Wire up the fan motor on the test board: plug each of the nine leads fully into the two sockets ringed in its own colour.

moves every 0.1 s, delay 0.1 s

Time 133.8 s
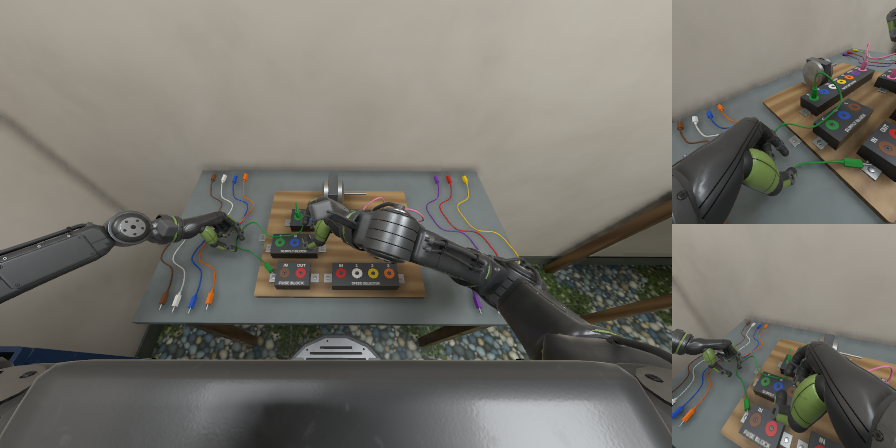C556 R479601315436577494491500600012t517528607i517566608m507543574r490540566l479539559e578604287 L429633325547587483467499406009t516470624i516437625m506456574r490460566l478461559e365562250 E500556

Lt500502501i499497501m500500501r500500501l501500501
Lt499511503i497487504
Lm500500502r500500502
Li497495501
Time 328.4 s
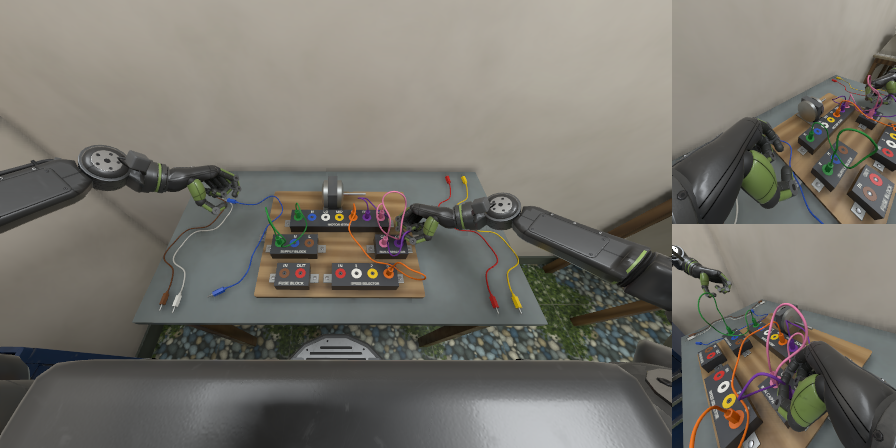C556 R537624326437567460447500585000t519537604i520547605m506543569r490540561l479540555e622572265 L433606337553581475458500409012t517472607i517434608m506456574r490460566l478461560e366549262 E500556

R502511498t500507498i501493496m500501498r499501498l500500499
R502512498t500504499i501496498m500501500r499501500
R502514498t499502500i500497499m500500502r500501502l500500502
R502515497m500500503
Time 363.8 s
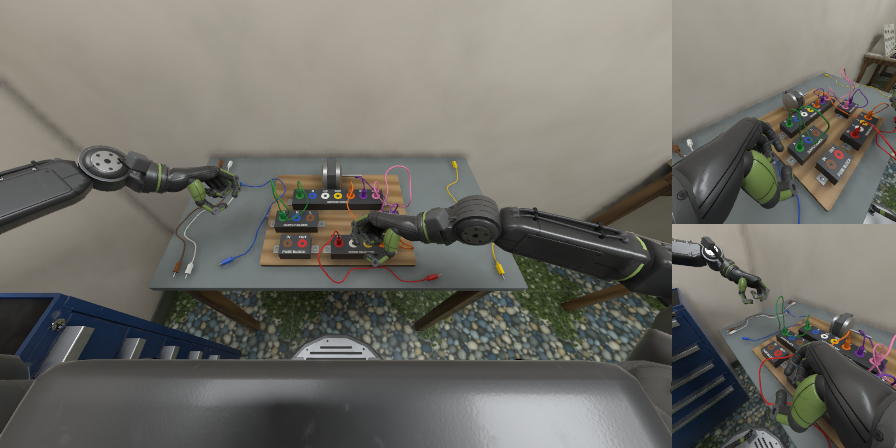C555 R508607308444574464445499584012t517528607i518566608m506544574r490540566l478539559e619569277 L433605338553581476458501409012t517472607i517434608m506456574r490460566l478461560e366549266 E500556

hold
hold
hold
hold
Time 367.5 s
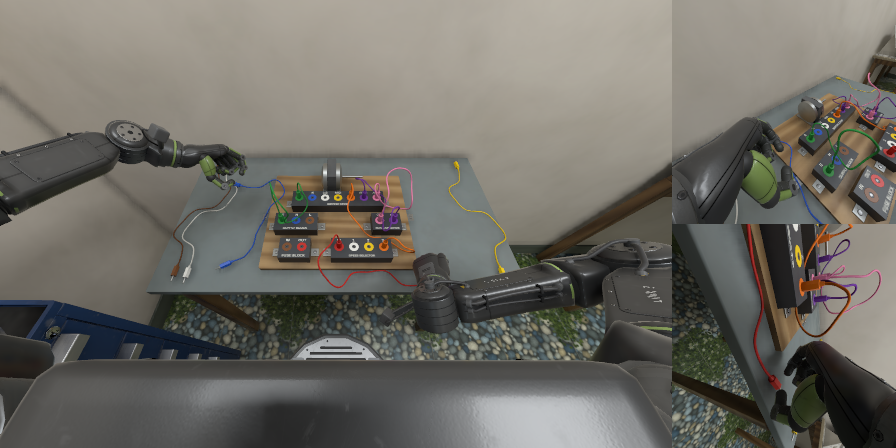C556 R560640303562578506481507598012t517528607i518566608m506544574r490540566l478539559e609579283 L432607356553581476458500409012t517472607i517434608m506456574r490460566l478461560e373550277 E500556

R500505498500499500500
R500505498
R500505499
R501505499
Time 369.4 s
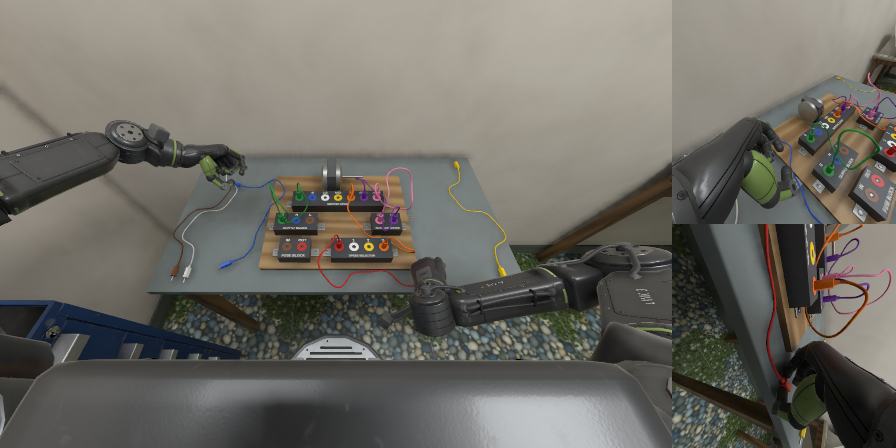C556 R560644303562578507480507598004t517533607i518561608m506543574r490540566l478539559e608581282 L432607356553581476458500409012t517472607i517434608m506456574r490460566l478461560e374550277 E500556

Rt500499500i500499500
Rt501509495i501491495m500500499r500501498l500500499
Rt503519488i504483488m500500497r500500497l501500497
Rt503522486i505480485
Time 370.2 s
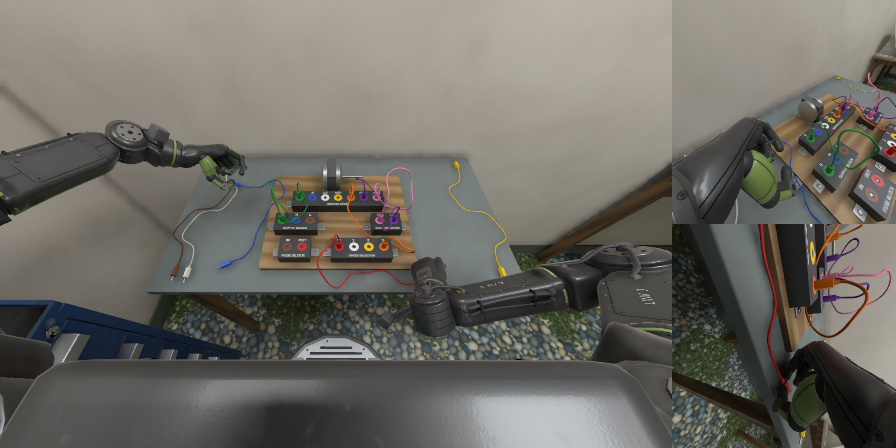C556 R560644303562578507480507598001t518535606i519558607m506544570r491540562l479540556e608581282 L432607356553581476458500409012t517472607i517434608m506456574r490460566l478461560e374550277 E500556

R501492502500498502500t503525482i506476482m500500497l500500498
R502485508499496503500t502524484i505477484m500500497r500500497l500501498
R503479513499494505500t501520487i504480487m500500497r499501497l500501498
R504473520498492509500t501516490i504483490m500500497l500501498
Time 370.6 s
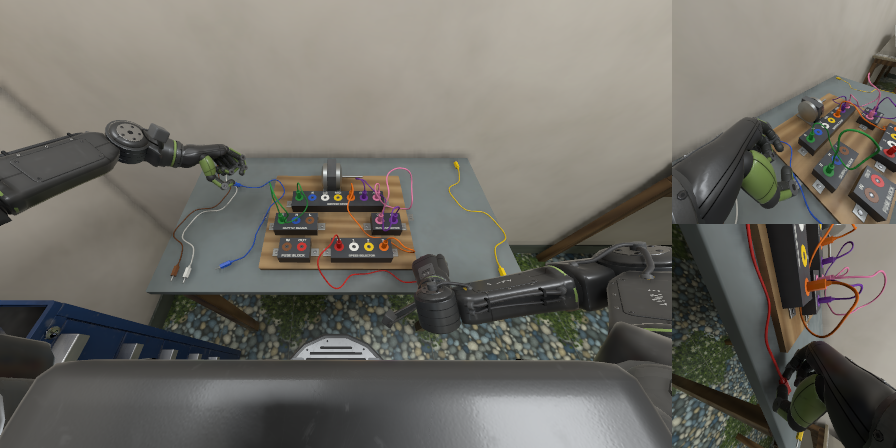C556 R560641305560580508477507597001t519535607i518558608m506544566r491540559l479540553e611578281 L432607356553581476458500409012t517472607i517434608m506456574r490460566l478461560e373550277 E500556

R503470527497489512500t500512492i502487492m500500497r500501498l500501498
R501468531495487515500t501513491i503486491m500501498r500501499
R497468531493487518500t501516490i501484489r500502499l500501499
R489468524492488520500t503518489i498483488m500501500
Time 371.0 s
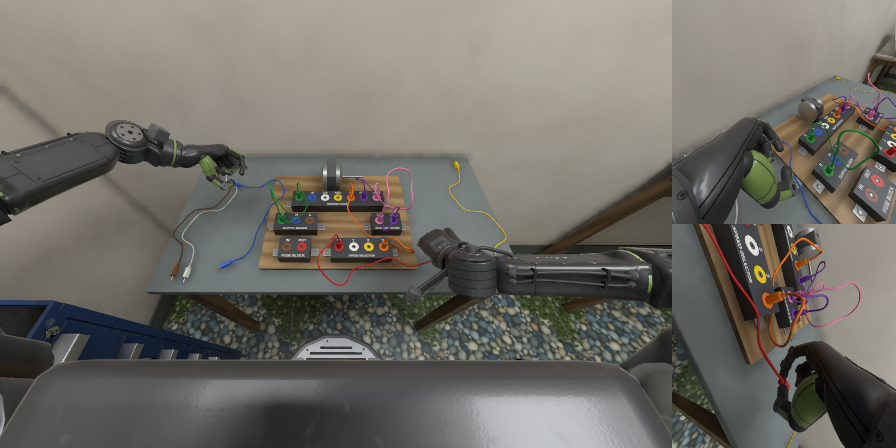C556 R560629316545589512461507592000t517535606i524556608m506544563r490541556l478541551e621562272 L432607356553581476458500409012t517472607i517434608m506456574r490460566l478461560e373550277 E500556

R480467515491490522500t504521487i502480485
R471467505489492523500t505523485i504478483e502484497
R463468498487494524500t505526482i505476480e498487506
R458472493486495523500t505524484i505478483
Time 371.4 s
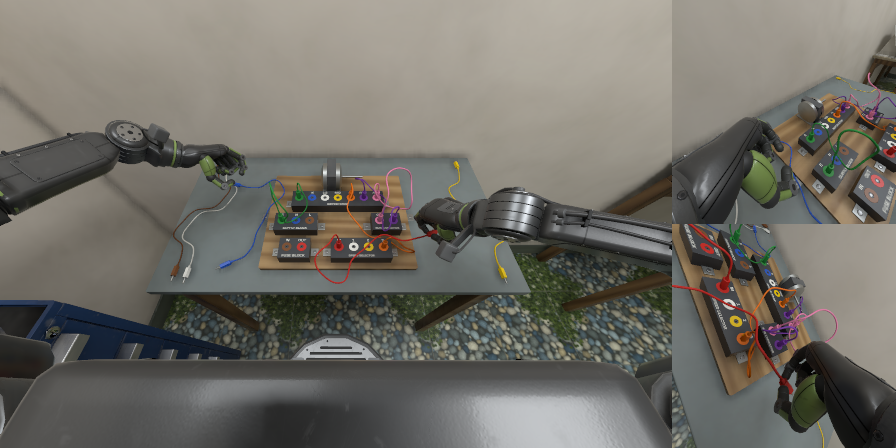C556 R551615323513599503445505583001t517535607i519557608m506545563r490543556l478542550e625553266 L432607356553581476458500409012t517472607i517434608m506456574r490460566l478461560e373550277 E500556

R455477491486496522500t505526481i506476480
R452483491486497521500t504524483i505477482
R450489492486498520500t504522485i505479485
R448493492486499519500t503520487i504481487
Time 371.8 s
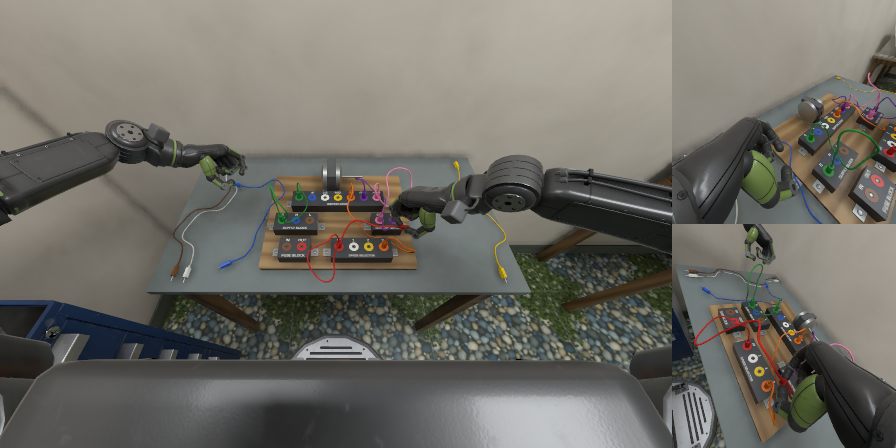C556 R530605320481597482438503579002t518534607i519557608m506545563r490543556l478542550e622551273 L432607356553581476458500409012t517472607i517434608m506456574r490460566l478461560e373550277 E500556

R448497492487499519500i504481486e479510530
R448500494488500518500t502518488i504483488e478513529
R448503496489501516500t502520486i504481486
R449508498490503515500t503523484i505479484
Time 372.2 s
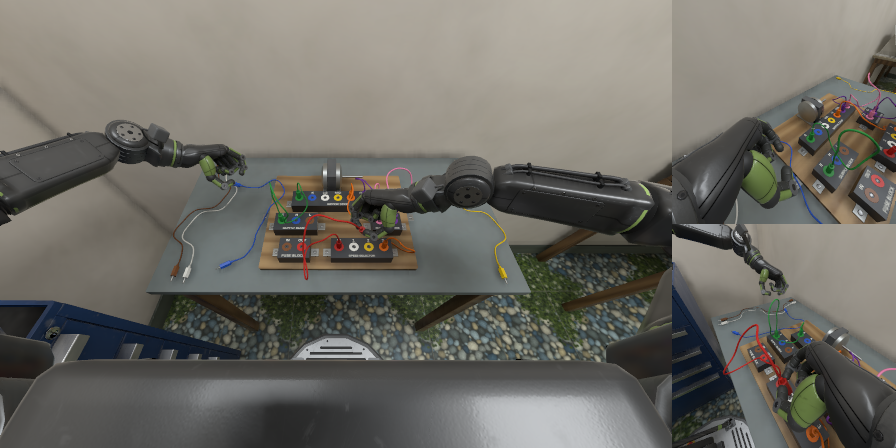C556 R506603316457582463436501577002t518534607i519557608m506545563r490543556l478542550e614556286 L432607356553581476458500409012t517472607i517434608m506456574r490460566l478461560e373550277 E500556

R451512500492504514500t503525482i505477482
R456517503493505511500t504526481i506476481
R461522506495505509500
R470524509496504507500t503526481
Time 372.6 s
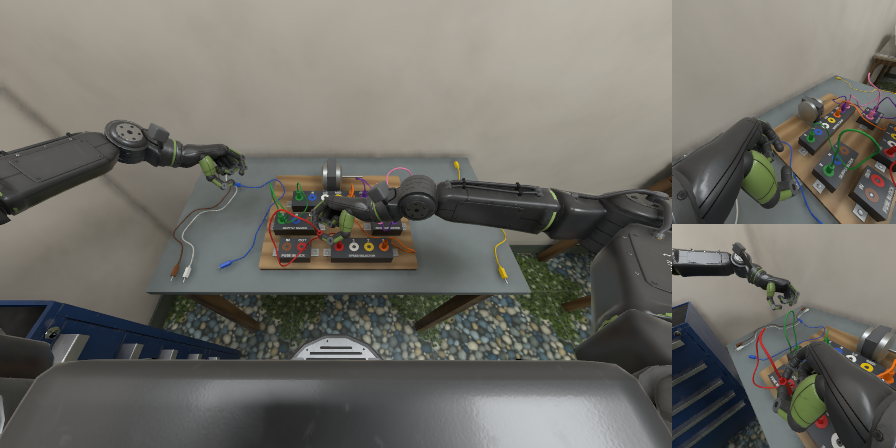C556 R483607316439565455440500580002t518534607i519557608m506545563r490543556l478542550e601568296 L432607356553581476458500409012t517472607i517434608m506456574r490460566l478461560e373550277 E500556

R479525510497503505500
R488523511499502503500e484512505
R495519510500501502500e489506504
R499512508t502525482i505478482
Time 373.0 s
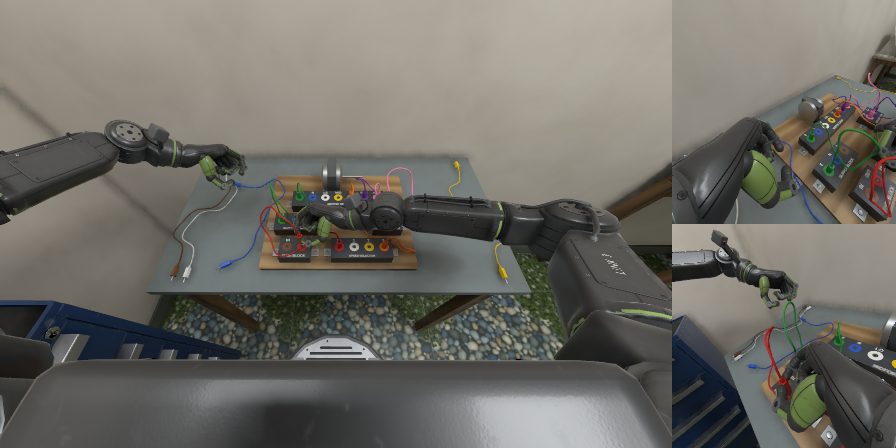C556 R472618320432558454443499582002t519534607i518557608m506545563r490543556l478542550e591577299 L432607356553581476458500409012t517472607i517434608m506456574r490460566l478461560e374550277 E500556

R500508504t502522484i505480484
Rt501518488i504483488m500501499r499501499
Rt501514491i503487491m500501498l500500499
Rt500513492i502488492m500500499
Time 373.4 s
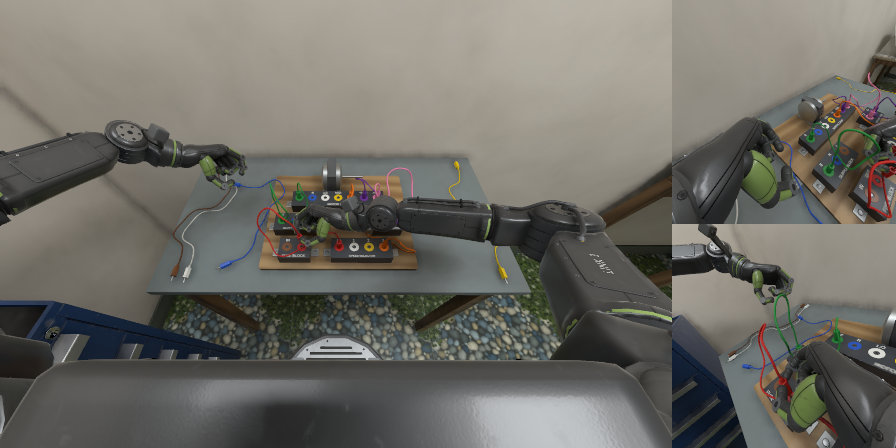C556 R471622323432557454444499583002t519534607i518557608m506545562r490543555l478542550e589579300 L432607356553581476458500409012t517472607i517434608m506456574r490460566l478461560e374550277 E500556

Rl501500500
hold
Ri495490494m500500501r500500501l500500501
hold
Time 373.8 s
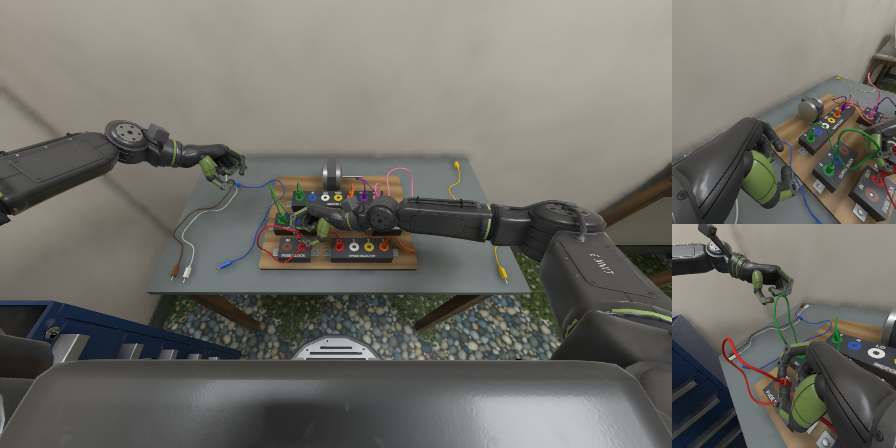C556 R471622323432557454444499583000t515536605i527555607m506545561r489543555l478542550e589579300 L432607356553581476458500409012t517472607i517434608m506456574r490460566l478461560e374550277 E500556

hold
Ri497488493
Rt504512494i498487492
hold
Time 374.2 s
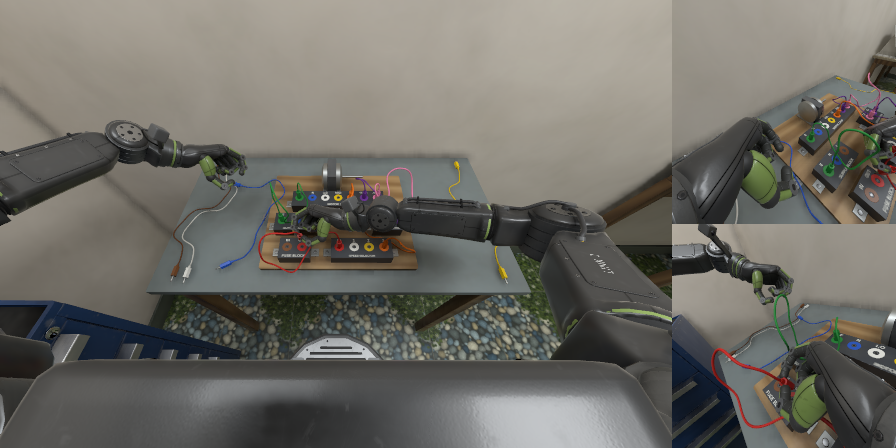C556 R471622323432557454444499583000t515536605i523556609m506545562r489543556l477542551e589579300 L432607356553581476458500409012t517472607i517434608m506456574r490460566l478461560e374550277 E500556

hold
hold
hold
hold
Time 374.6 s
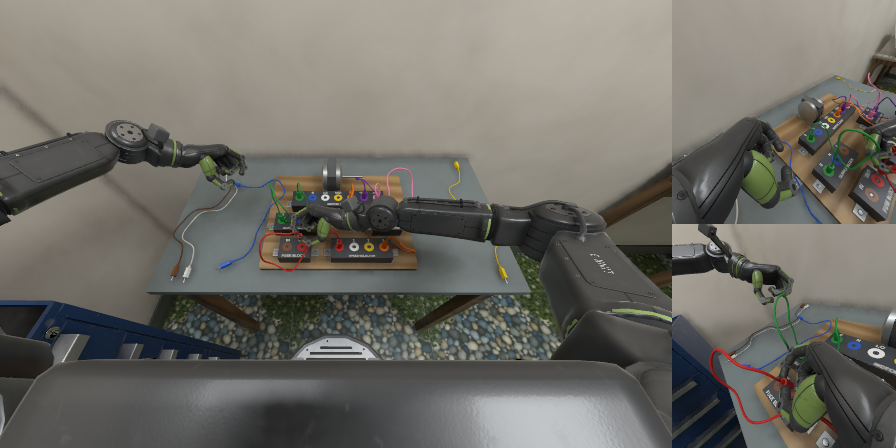C556 R471622323432557454444499583000t514536605i523556609m506545562r489543556l477542551e589579300 L432607356553581476458500409012t517472607i517434608m506456574r490460566l478461560e374550277 E500556

hold
hold
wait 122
R501499499497501499500
R500499499493501498500
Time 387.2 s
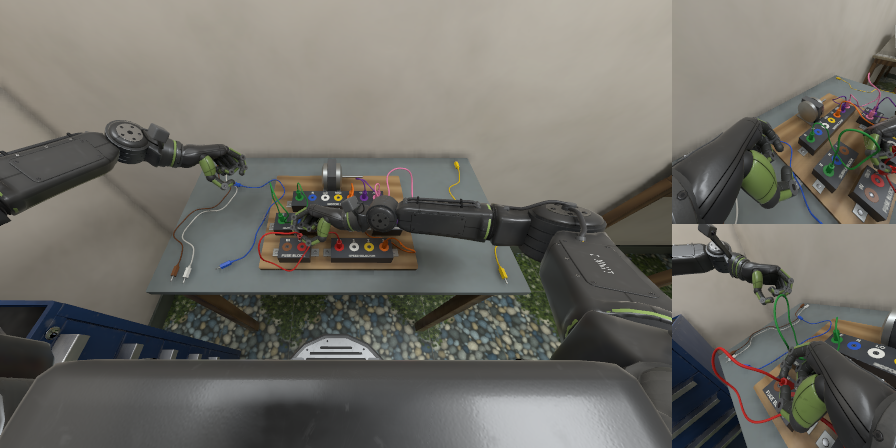C556 R471622323432557454444499583000t515536605i523556609m506545562r489543556l477542551e589579300 L432607356553581476458500409012t517472607i517434608m506456574r490460566l478461560e374550277 E500556

R500499498489502497500
R500499498487503496500
R500499498485504496500
R500498498485504496500
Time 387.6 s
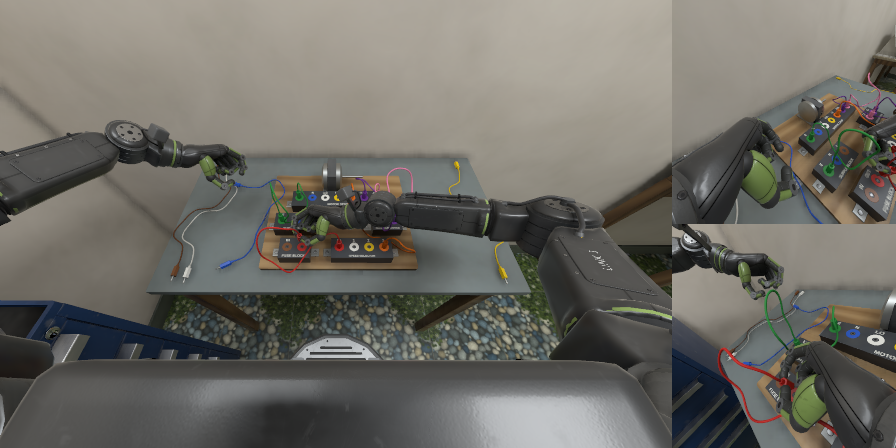C556 R471622322433552447447517583000t515536605i523556609m506545562r489543556l477542551e588578301 L432607356553581476458500409012t517472607i517434608m506456574r490460566l478461560e374550277 E500556

R501498498488504497500
R501499498492503498500
hold
hold
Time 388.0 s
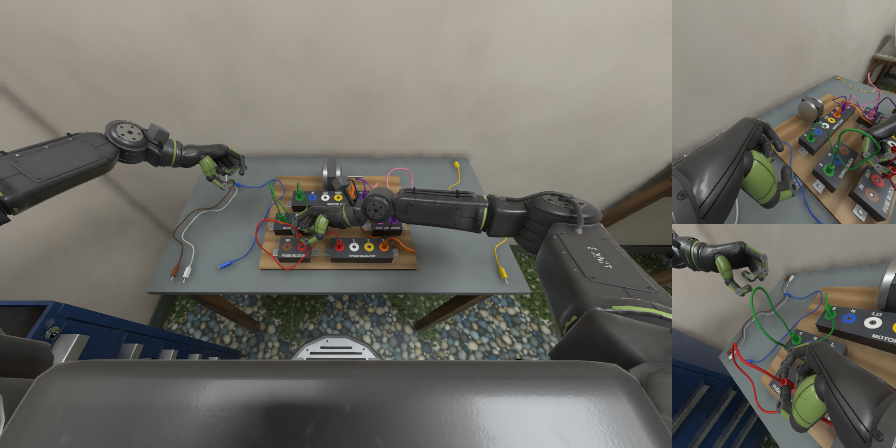C556 R471622321432546443453532582000t515536605i523556609m506545562r489543556l477542551e587576303 L432607356553581476458500409012t517472607i517434608m506456574r490460566l478461560e374550277 E500556

hold
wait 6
R501502499500500501500
R501504499500500502500
R501505499500500502500
